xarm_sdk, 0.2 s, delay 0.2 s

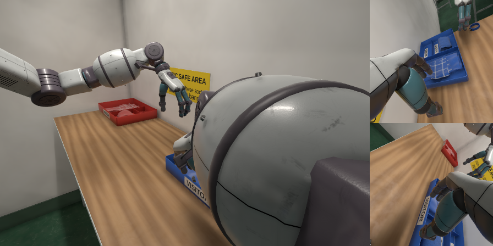R 566 -101 149, 29 1 -96, 5 100 2, 87, tips 21 4 154, 30 111 155, 6 111 154. L 716 254 217, -1 0 -100, -31 95 1, 86, tips 21 -4 153, 30 -111 155, 6 -111 155. Base. Camera 275 -446 477, 55 76 -36, 81 -58 1
right.set_servo_cartesian([566.3, -100.8, 148.7, 178.7, 16.6, 177.0])
right.set_gripper_position(620)
right.move_thumb(21.2, 4.1, 153.7)
right.move_index(30.1, 111.4, 154.9)
right.move_middle(5.5, 111.2, 154.4)
left.set_servo_cartesian([716.4, 253.8, 217.4, 179.6, -0.6, -161.9])
left.set_gripper_position(616)
left.move_thumb(20.8, -4.5, 153.3)
left.move_index(29.8, -111.0, 154.9)
left.move_middle(5.7, -111.2, 154.7)
base.move(0.0, 0.0, 0.0)

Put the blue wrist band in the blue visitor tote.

right.set_servo_cartesian([511.3, -161.6, 124.7, 178.3, 18.4, 175.5])
right.set_gripper_position(621)
right.move_index(30.0, 112.0, 154.8)
right.move_middle(5.6, 110.6, 154.5)
left.set_servo_cartesian([650.7, 286.3, 225.0, 180.0, -0.1, -153.6])
left.set_gripper_position(619)
left.move_thumb(20.9, -4.3, 153.3)
left.move_index(29.7, -110.9, 154.9)
left.move_middle(5.8, -110.9, 154.7)
base.move(0.0, 0.1, 0.0)
